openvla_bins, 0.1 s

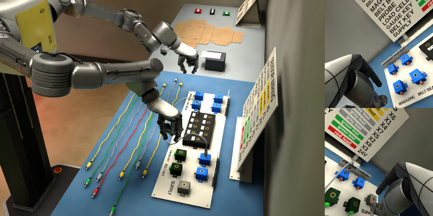R 29 102 1192, 3 93 37, 87 16 -46, 11, tips 15 31 134, 17 70 135, 7 46 80, -11 44 71. L 126 -174 1592, 7 70 71, -99 -1 11, 11, tips 15 -31 134, 17 -70 136, 7 -47 80, -11 -44 71. Base. Camera 926, 1 -82 -57

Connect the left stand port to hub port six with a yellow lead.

117 131 128 116 119 132 26 128 128 128 128 128 128 128 128 128 128 128 128 125 121 141 140 131 129 27 128 128 128 128 128 128 128 128 128 128 128 128 128 128 128
